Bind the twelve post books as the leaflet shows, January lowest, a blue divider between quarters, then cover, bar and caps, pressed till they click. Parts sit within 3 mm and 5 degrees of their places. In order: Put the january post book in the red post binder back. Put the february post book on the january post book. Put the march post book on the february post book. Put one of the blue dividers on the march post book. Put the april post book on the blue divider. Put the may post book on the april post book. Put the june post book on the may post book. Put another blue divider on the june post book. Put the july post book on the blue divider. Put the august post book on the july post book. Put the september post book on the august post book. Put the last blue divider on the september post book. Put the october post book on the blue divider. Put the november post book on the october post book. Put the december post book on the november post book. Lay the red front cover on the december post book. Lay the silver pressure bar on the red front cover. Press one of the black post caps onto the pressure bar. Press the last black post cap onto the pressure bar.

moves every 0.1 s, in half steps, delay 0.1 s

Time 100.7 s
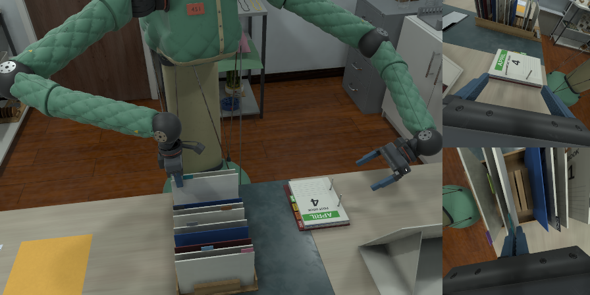C538 R461705477508600501513500401003e338633520 L610721495417554490488500599110e644659624

R501382502
R503388503501500498500
R510402508
R525410518505504497500
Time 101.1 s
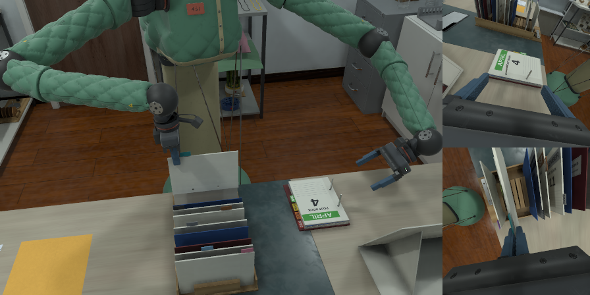C538 R461683477508600501513500401003e337625520 L610721495416554490488500599110e644659624

R550420532511510493500
R571434541513516488500e547496467
R586454550519522485500e555504465
R590470551524524481500e553512467
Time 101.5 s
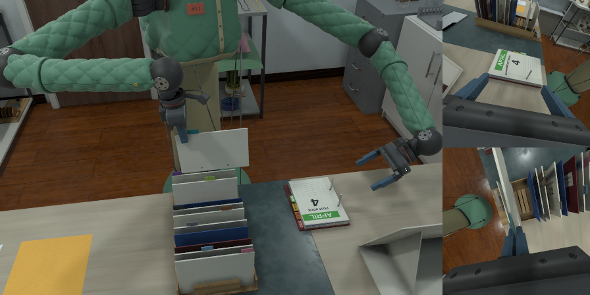C538 R470667482513599506507505400003e342622516 L610721495417554490488500599110e643659624

R585486548525524479500
R577498542524524479500
R570506539524526479500
R564514537524526479500
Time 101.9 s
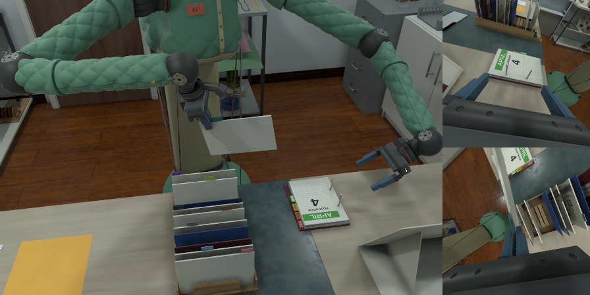C538 R487664491528594519491522403003e350625511 L611721495416554490488500599110e644659624

R560516532524526479500
R558522530526526481500
R555524527524524481500
R552528526524526479500e518546504
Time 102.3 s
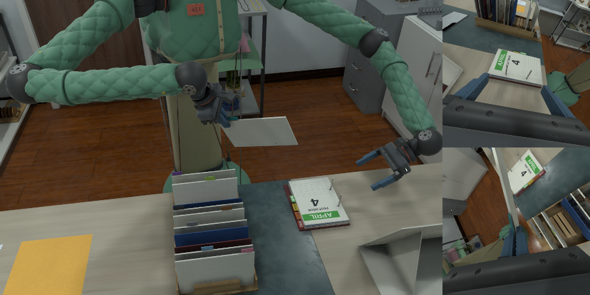C538 R501667498544585528478540411003e353633511 L611721495416554490488500599110e644659624

R551528522524526479500e514548507
R549530520524526479500e515552509
R546532519524524479500e513552509
R544534519524526479500e513554511
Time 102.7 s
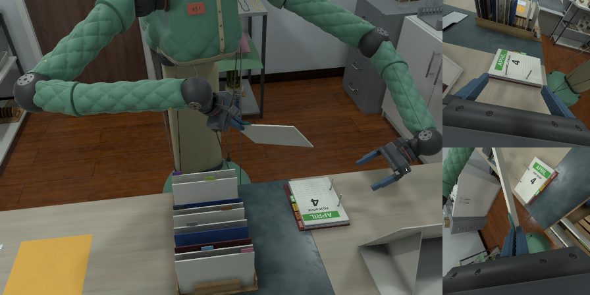C538 R512673502560573532470558424003e355642512 L611721495416554490488500599110e644659624

R544536517524526479500
R542538518524526479500
R541538516524526479500
R541540514522526480500
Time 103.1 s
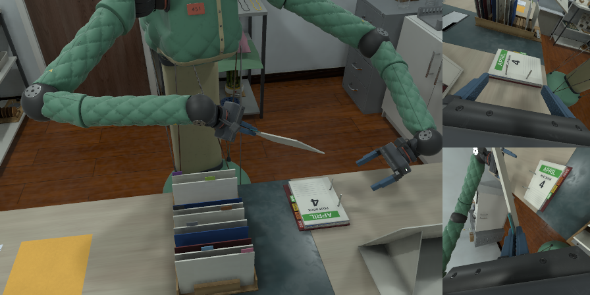C538 R521681506575558531466574442003e356652515 L611721495416554490488500599110e644659624

R540542512522524480500
R540546512524526481500
R540548510524526481500
R542552510524526479500e527568526
